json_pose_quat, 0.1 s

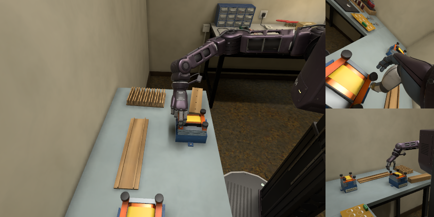R 492 116 140, -1 1 -100, -31 95 1, 39, tips 13 13 104, 20 65 105, 6 65 106, -8 34 56, -18 33 50. Base. Camera 382 652 662, 25 -71 -66, -94 -34 1
{"arm": {"position": [0.492, 0.116, 0.140], "rotation": [0.002, 0.155, -0.988, -0.003], "gripper": 0.039, "thumb": [0.013, 0.013, 0.104], "index": [0.020, 0.065, 0.105], "middle": [0.006, 0.065, 0.106], "ring": [-0.008, 0.034, 0.056], "little": [-0.018, 0.033, 0.050]}, "base": [0.000, 0.000, 0.000]}

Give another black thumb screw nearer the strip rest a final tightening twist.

{"arm": {"position": [0.490, 0.121, 0.121], "rotation": [-0.001, 0.194, -0.981, -0.004], "thumb": [0.012, 0.014, 0.104], "index": [0.021, 0.065, 0.105]}}
